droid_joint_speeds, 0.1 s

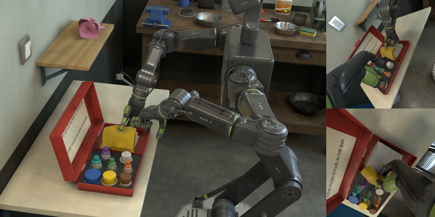R joints 84 0 -96 85 -111 64 11, 477 187 942, 30 80 -51, 3 -55 -84, 1, tips 16 42 122, 23 58 125, 6 58 124, -10 43 56, -22 42 51. L joints 81 105 -74 130 107 -53 -16, 339 338 1054, 8 -6 -100, -78 62 -10, 39, tips 15 -20 125, 23 -74 125, 6 -74 125, -10 -40 66, -22 -40 59. Torso joints 441. Base. Camera 210 1626 1965, 6 -84 -53, -99 -10 5

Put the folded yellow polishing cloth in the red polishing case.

[0.01, 0.03, -0.06, 0.02, 0.01, 0.07, -0.02, 1.00, 0.000, 0.000, 0.000, 0.000, 0.000, 0.000, 0.000, 0.000, 0.000, 0.000, 0.000, 0.000, 0.000, 0.000, 0.000, 0.00, 0.00, 0.00, 0.00, 0.00, 0.00, 0.00, 0.59, 0.000, 0.000, 0.000, 0.000, 0.000, 0.000, 0.000, 0.000, 0.000, 0.000, 0.000, 0.000, 0.000, 0.000, 0.000, 0.000, 0.000, 0.000, 0.00]
